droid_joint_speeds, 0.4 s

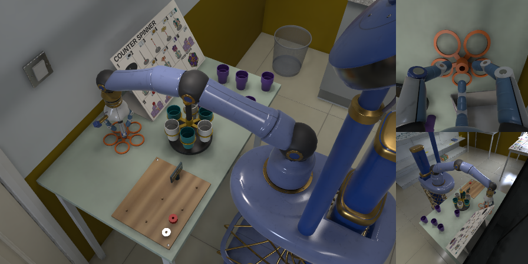R joints -13 61 -9 53 9 66 43, 676 96 52, 1 0 -100, 79 -61 0, 43, tips 0 -30 146, 26 15 147, -26 15 146. Torso joints 529. Base. Camera -34 688 1156, 32 -52 -79, -86 -50 -2

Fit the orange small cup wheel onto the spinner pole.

[0.01, 0.06, 0.01, 0.03, 0.00, -0.09, -0.01, 0.80, 0.000, 0.012, 0.000, -0.013, -0.005, 0.000, 0.011, -0.005, 0.000, 0.000, 0.000, 0.000, 0.000]
